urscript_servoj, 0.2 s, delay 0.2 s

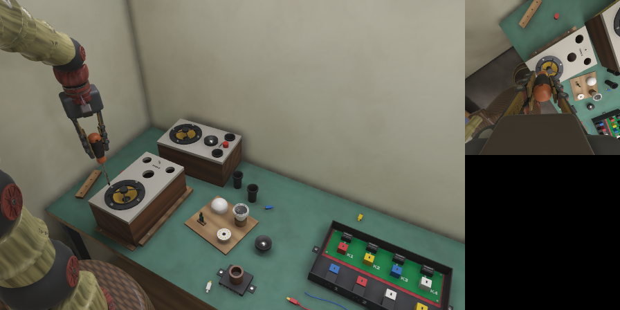R joints -42 -8 27 106 -1 55 -26, 363 297 325, 0 -1 -100, 93 -37 1, 31. Torso joints 276. Base. Camera -30 -477 954, 61 45 -65, 59 -81 0
servoj([-0.7332, -0.1416, 0.4687, 1.8526, -0.0135, 0.9644, -0.4527])
rq_move(196)
set_torso([0.276])
set_base([0.000, 0.000, 0.0000])

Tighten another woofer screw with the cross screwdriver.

servoj([-0.7214, -0.2293, 0.4760, 1.9445, -0.0236, 0.9409, -1.4024])
rq_move(254)
